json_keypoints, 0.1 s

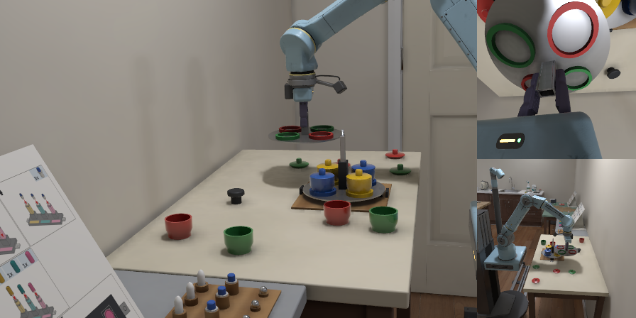R 569 -104 1012, 0 0 -100, -13 99 0, 23. Base. Camera 267 1329 1287, 31 -92 -24, -95 -30 -6
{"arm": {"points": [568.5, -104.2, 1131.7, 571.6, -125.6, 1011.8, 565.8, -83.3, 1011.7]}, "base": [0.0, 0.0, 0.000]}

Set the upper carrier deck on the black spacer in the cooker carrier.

{"arm": {"points": [539.6, -77.7, 1170.6, 540.3, -87.9, 1050.6, 538.2, -68.0, 1050.5]}, "base": [0.0, 0.2, 0.000]}
